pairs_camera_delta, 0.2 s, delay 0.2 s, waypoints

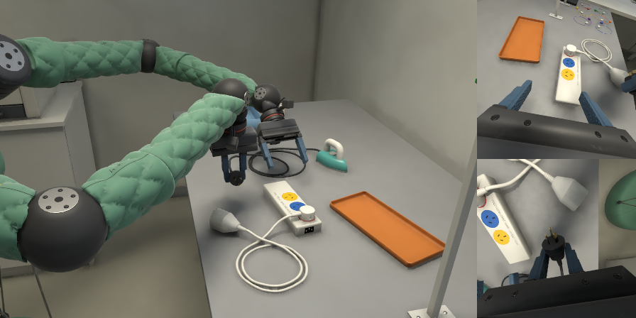R -10 42 1053, 4 88 47, -97 15 -19, 30. L 134 6 1141, 26 88 -39, -95 15 -29, 93. Camera 610, 0 -89 -46

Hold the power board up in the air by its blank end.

R: position x=+1 y=+6 z=-31 rotation rx=+1.8 ry=-6.1 rz=-3.2 grip=-30 | L: position x=-28 y=+19 z=-34 rotation rx=-0.2 ry=+0.0 rz=+0.0
